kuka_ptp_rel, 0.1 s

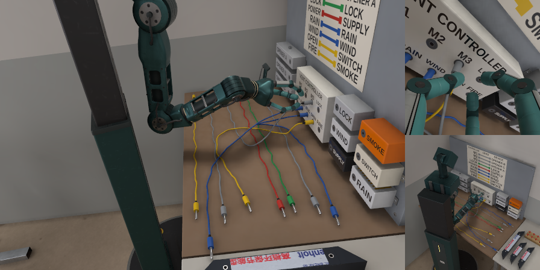R joints 26 -13 132 48 -69 47, 487 -100 162, 89 -33 -30, -27 -94 22, 27, tips 0 -22 152, 19 11 153, -18 11 152. Torso joints 677. Base. Camera -55 -872 605, 21 83 -52, 94 -31 -11

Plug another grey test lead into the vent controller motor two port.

PTP_REL {A1 -1.04, A2 -0.79, A3 1.45, A4 -4.52, A5 1.51, A6 4.43}
